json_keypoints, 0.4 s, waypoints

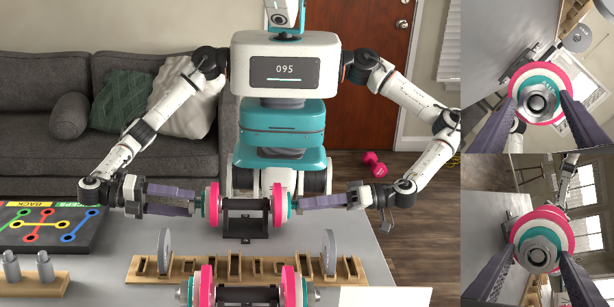R 475 -238 78, -7 99 -14, 35 15 92, 65. L 454 57 79, 8 -99 -14, 79 -3 61, 65. Base. Camera 1555 -27 752, -90 -8 -43, -9 100 0
{"right": {"points": [482.7, -357.0, 94.5, 459.6, -244.9, 38.8, 489.4, -232.0, 117.5]}, "left": {"points": [444.8, 175.6, 95.5, 487.3, 56.0, 104.9, 420.4, 58.2, 53.1]}, "base": [0.0, 0.0, 0.000]}

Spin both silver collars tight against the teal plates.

{"right": {"points": [482.2, -356.8, 95.8, 456.8, -243.2, 52.0, 492.4, -233.2, 105.6]}, "left": {"points": [445.5, 175.6, 96.0, 474.6, 55.0, 103.8, 433.2, 59.2, 54.3]}, "base": [0.0, 0.1, 0.000]}
